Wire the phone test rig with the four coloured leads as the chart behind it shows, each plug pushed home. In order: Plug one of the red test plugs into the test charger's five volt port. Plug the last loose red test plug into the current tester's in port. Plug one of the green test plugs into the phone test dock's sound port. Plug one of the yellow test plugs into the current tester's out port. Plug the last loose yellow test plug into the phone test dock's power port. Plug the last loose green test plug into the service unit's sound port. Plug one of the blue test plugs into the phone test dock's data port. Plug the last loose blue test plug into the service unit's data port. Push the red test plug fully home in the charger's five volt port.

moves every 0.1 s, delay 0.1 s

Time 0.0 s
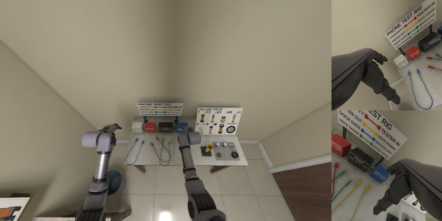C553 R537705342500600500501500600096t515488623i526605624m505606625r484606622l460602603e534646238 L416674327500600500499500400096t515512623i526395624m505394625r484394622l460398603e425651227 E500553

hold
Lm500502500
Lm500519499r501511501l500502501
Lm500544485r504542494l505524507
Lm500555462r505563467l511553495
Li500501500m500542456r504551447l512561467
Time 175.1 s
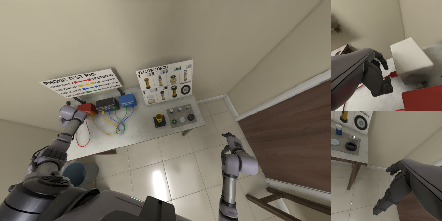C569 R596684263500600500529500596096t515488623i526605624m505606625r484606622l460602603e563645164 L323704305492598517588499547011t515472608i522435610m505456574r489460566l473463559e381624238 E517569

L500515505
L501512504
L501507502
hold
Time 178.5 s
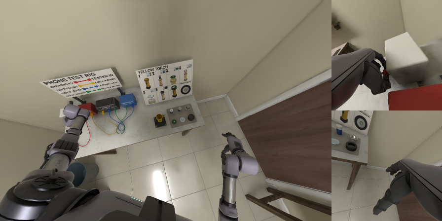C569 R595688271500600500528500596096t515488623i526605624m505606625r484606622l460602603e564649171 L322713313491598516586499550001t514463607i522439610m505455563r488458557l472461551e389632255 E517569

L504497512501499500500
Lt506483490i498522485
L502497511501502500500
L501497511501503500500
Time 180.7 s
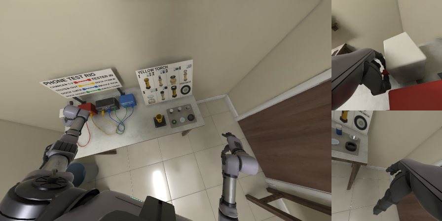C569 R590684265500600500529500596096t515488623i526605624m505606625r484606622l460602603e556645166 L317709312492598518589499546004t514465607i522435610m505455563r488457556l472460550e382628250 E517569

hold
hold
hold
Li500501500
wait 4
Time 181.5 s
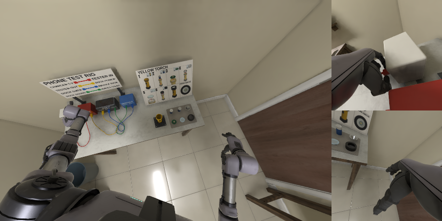C569 R590683265500600500529500596096t515488623i526605624m505606625r484606622l460602603e556645166 L317709312492598518589499546008t514467607i523434610m505455563r488457556l472460550e382628250 E517569

L500496498
L501488495
L503484487
L505485478t500501500m500500502r500501502l500501501
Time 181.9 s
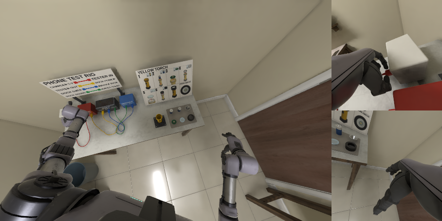C569 R590683265500600500529500596096t515488623i526605624m505606625r484606622l460602603e556645166 L317705310492598518589499546008t514467607i523434610m505455563r488457556l472460550e379627246 E517569

L506490474t501503501i500501500m500501506r500501505l500501504
L506492477r500503506l501503505
L504495486t501503501m500500506r500502506l501502506
L502498494m500500506r500501505l500501505
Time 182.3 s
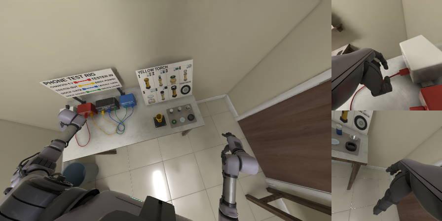C569 R596684263500600500529500596096t515488623i526605624m505606625r484606622l460602603e563645164 L326702297492598518589499546009t515470608i523435610m505456569r489460562l473463556e374619228 E517569

Lr500500504
hold
Lt500501500l500500501
hold
hold
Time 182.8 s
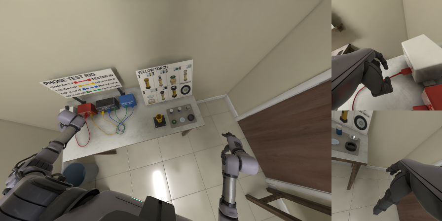C569 R590683265500600500529500596096t515488623i526605624m505606625r484606622l460602603e556645166 L320701300492598518589499546011t515472608i523435610m505456574r489460566l473463559e367618231 E517569

hold
L502493488
L505486475t500502500i500498500
L508489461t500505500i500495500
L511495455500500500500t500509500i501492500
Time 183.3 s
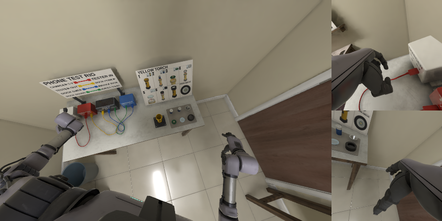C569 R589684265500600500529500596096t515488623i526605624m505606625r484606622l460602603e556645166 L322698293492598518589499546012t515473608i523434610m505456574r489460566l473463559e362612227 E517569

L512498459t500510501i501490500
L510499468t500511504i501489504
L505500483t500511508i501491507
Lt500512512i501489512
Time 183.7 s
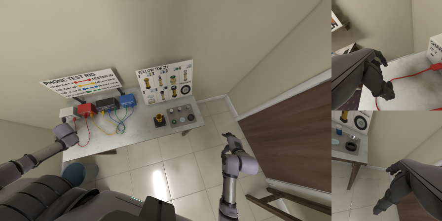C569 R590683265500600500529500596096t515488623i526605624m505606625r484606622l460602603e556645166 L326697277491598518589499546033t515487612i524420614m505456574r489460566l473463559e352593221 E517569

L501500499t500509512i500491512
Li500494508
Li500498503
hold
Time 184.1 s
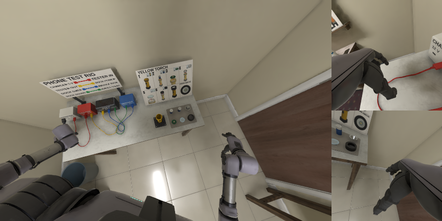C569 R590683265500600500529500596096t515488623i526605624m505606625r484606622l460602603e556645166 L326697277492598518589499546047t515496624i524411626m505456574r489460566l473463559e352592221 E517569

R500496500e500496500 L500496500t500502500e500496501
R500489500e500489500 L500489500t500502500e500489501
R500482500e501482500 L499482500e499481501
R500476500e502479500 L499476500e497470507
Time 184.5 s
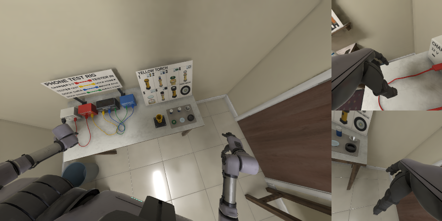C569 R590681265500600500529500596096t515488623i526605624m505606625r484606622l460602603e556643166 L326694277492598518589499546049t515497624i524410626m505456574r489460566l473463559e352589222 E517569

R500475500e502479500 L500474500e496465510
R500476500e501479500 L500475500e497467509
R500478500e500479500 L500478500e499476503
R500480500e500479500 L500480499e501482498
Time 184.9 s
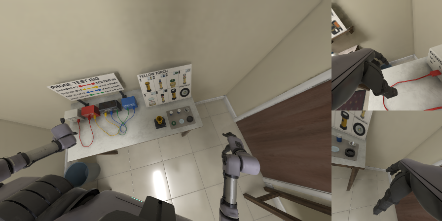C569 R594683268500600500529500596096t515488623i526605624m505606625r484606622l460602603e562648168 L330697279492598518589499546049t515497624i524410626m505456574r489460566l473463559e355590227 E517569

R500480500e500478500 L500480499e501482497
R500479500e500479500 L500479500e500479500
R500479500e500479500 L500479501e500480499
R500482500e499480500 L500481500e502486496
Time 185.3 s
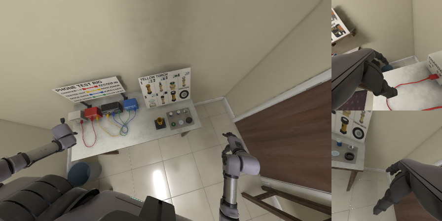C569 R593682266500600500529500596096t515488623i526605624m505606625r484606622l460602603e560646167 L330695279492598518589499546049t515497624i524410626m505456574r489460566l473463559e354589227 E517569

R500485500e497479500 L500485499e506496488
R500493500 Le505502490
L501499500
hold
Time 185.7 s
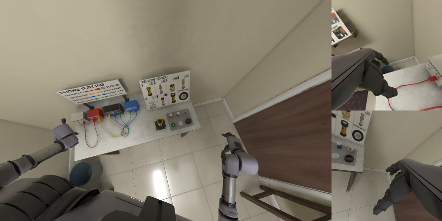C569 R595686267500600500529500596096t515488623i526605624m505606625r484606622l460602603e562647167 L332700278492598518589499546049t515497624i524410626m505456574r489460566l473463559e358595222 E517569

hold
hold
hold
hold
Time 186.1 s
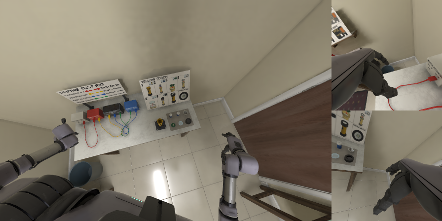C569 R595686267500600500529500596096t515488623i526605624m505606625r484606622l460602603e562647167 L332699278492598518589499546049t515497624i524410626m505456574r489460566l473463559e358595223 E517569

hold
hold
hold
hold
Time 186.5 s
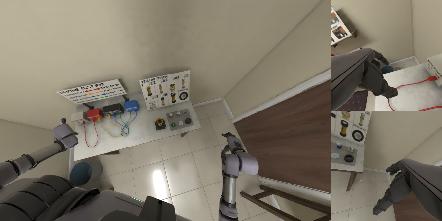C569 R595686267500600500529500596096t515488623i526605624m505606625r484606622l460602603e562647167 L332699278492598518589499546049t515497624i524410626m505456574r489460566l473463559e358595223 E517569

hold
hold
hold
hold
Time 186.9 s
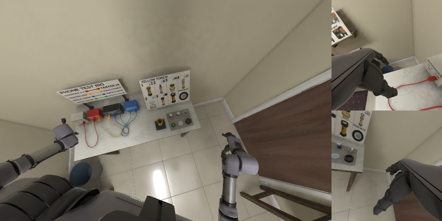C569 R595686267500600500529500596096t515488623i526605624m505606625r484606622l460602603e562647167 L332699278492598518589499546049t515497624i524410626m505456574r489460566l473463559e358595223 E517569

done
